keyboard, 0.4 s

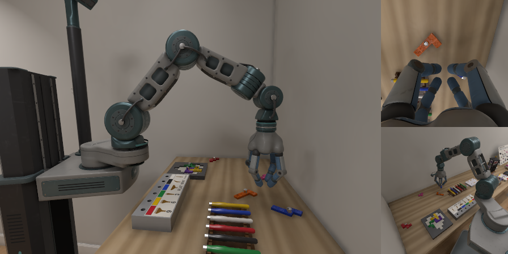R 231 254 576, -1 100 0, 58 1 -81, 25, tips 0 -22 157, 22 0 157, 0 22 158, -22 0 157. Base. Camera 340, 0 13 99, 100 3 0

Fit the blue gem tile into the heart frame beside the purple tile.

> d44 f16 s48 q9
